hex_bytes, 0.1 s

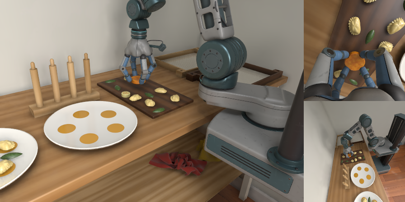R -41 375 956, 0 100 0, -92 0 -40, 52, tips 0 -34 157, 36 0 157, 0 37 157, -36 0 157. Base. Camera 435, 2 45 89, 100 -4 0

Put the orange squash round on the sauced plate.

8A38AD7AD800800800C48800800800800800800800800800800800800800800800
